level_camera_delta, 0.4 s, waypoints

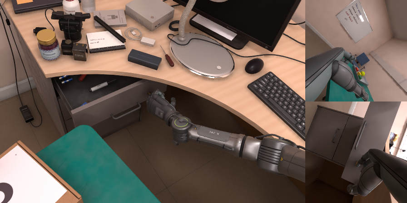R 122 1017 768, 25 37 90, -97 4 25, 47, tips 18 11 148, 17 99 149, 7 52 89, -12 48 79, -25 46 71. L -212 756 -323, -70 -5 71, 71 6 70, 114, tips 18 13 147, 25 -124 148, 5 -124 149, -15 -125 145, -33 -123 122. Camera 1622, 6 80 59, 100 -8 0

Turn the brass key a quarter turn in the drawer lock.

R505482492499500499499t500500500i502499500m500500500r500500500l500500500 L500500501
